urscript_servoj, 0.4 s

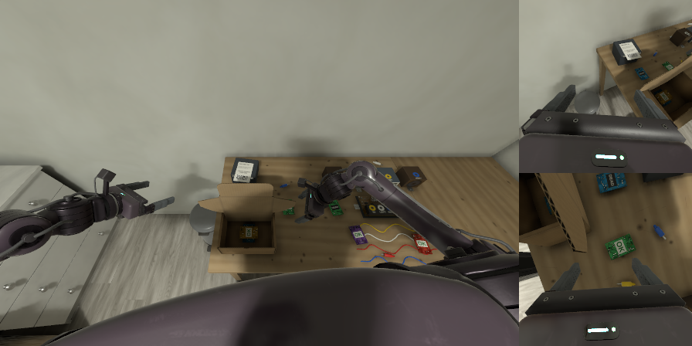R joints 2 52 -17 110 -73 -24 41, 396 -226 903, 16 34 -93, 91 -41 0, 97. L joints 19 94 -47 122 -15 3 73, 476 265 1044, 59 -50 -64, -65 -76 0, 110. Torso joints 845. Base. Head -10 53. Camera 126 -13 1547, 59 -11 -80, -18 -98 0
servoj([0.0402, 0.9137, -0.2987, 1.9144, -1.2678, -0.4268, 0.7117]) # right
rq_move(30) # right
servoj([0.3350, 1.6350, -0.8277, 2.1289, -0.2654, 0.0450, 1.2670]) # left
rq_move(0) # left
set_torso([0.845])
set_base([0.000, 0.000, 0.0000])
set_head([-0.1791, 0.9295])

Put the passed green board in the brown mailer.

servoj([0.4358, 0.8384, -0.6745, 1.6158, -1.2900, -0.3559, 0.4682]) # right
servoj([0.3332, 1.6396, -0.8305, 2.1325, -0.2589, 0.0451, 1.2666]) # left
